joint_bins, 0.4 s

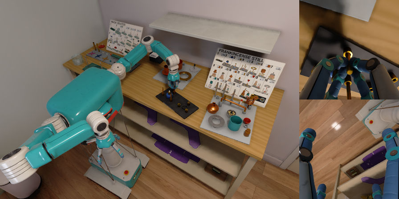R joints 120 75 -87 122 -58 87 159, 354 -223 1030, 0 0 -100, 0 100 0, 126, tips 0 -73 123, 72 0 123, 0 72 123, -72 0 123. L joints 75 97 -63 114 -78 85 88, 411 426 936, 8 -1 -100, 61 79 4, 6, tips 0 10 123, 10 0 123, 0 -9 124, -9 0 123. Torso joints 343. Base. Camera 795 -503 1798, -39 60 -70, 87 48 -8

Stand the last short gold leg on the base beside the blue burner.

128 128 128 128 128 128 128 255 128 128 128 128 128 128 128 128 128 128 128 128 129 128 128 127 128 129 128 53 128 140 129 140 128 129 128 115 129 115 128 129 128 128 128 128
